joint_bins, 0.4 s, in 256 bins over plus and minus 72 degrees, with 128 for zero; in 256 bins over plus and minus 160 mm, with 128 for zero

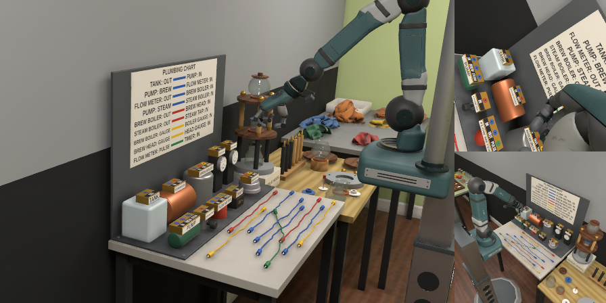R joints -11 -2 139 4 -21, 466 81 363, 11 -20 -97, 88 47 0, 13, tips 17 27 106, 17 67 108, 6 43 74. Torso joints 779. Base. Camera -194 1718 777, 43 -86 -27, -89 -46 6

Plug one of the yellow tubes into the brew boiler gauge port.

147 140 135 108 118 36 128 128 128 128 128 128 128 128 128 128 128 128 128
